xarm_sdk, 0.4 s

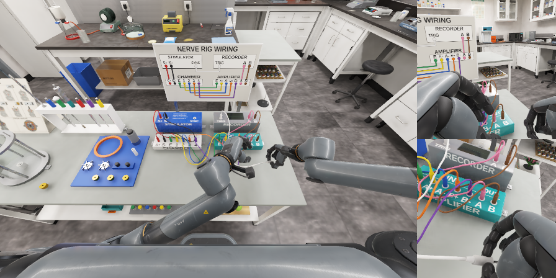R 438 -273 89, -20 34 -92, 96 -12 -25, 0, tips 16 35 107, 25 55 108, 6 45 63, -13 42 57. L 416 -144 209, 20 -63 -75, -96 2 -28, 28, tips 17 -25 124, 26 -69 125, 6 -69 124, -13 -41 67. Base. Head 0 52. Camera 126 0 661, 62 0 -79, 0 -100 0
right.set_servo_cartesian([437.8, -273.1, 89.4, -164.6, -17.5, 78.3])
right.set_gripper_position(0)
right.move_thumb(15.9, 34.6, 106.8)
right.move_index(24.7, 55.1, 108.3)
right.move_middle(5.6, 45.0, 63.3)
right.move_ring(-13.5, 41.9, 57.0)
left.set_servo_cartesian([415.8, -144.4, 209.4, -159.7, -37.0, -103.8])
left.set_gripper_position(246)
left.move_thumb(17.0, -24.6, 124.1)
left.move_index(25.5, -69.0, 124.7)
left.move_middle(5.6, -68.8, 124.5)
left.move_ring(-13.1, -40.5, 66.7)
base.move(0.0, 0.0, 0.0)
head.move(0.0, 51.9)

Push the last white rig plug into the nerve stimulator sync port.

right.set_servo_cartesian([427.4, -236.7, 110.9, -151.4, -28.5, 69.9])
right.move_thumb(18.6, 44.0, 102.7)
right.move_index(23.7, 46.3, 103.1)
right.move_middle(5.6, 44.7, 63.9)
right.move_ring(-13.4, 42.0, 57.0)
left.set_servo_cartesian([415.6, -144.2, 209.6, -159.7, -37.1, -103.8])
left.set_gripper_position(248)
left.move_thumb(16.8, -24.0, 123.2)
left.move_index(25.6, -69.2, 125.2)
left.move_middle(5.6, -68.6, 124.4)
left.move_ring(-13.1, -40.1, 66.9)
